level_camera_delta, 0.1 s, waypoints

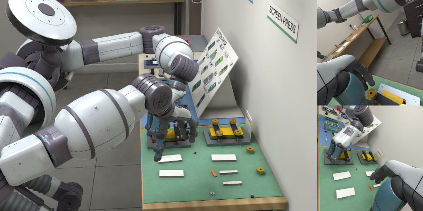R 32 674 1068, -1 100 0, 67 0 74, 119, tips 21 -14 152, 33 130 154, 9 130 154. L -11 778 1318, -3 100 -6, 58 7 81, 34, tips 21 -30 153, 34 -85 154, 9 -84 154. Camera 838, -1 45 89, 100 2 0

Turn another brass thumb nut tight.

R500500500t500500500i500500500m500500500 L500498502503464500498t501498500i500500501m500501500
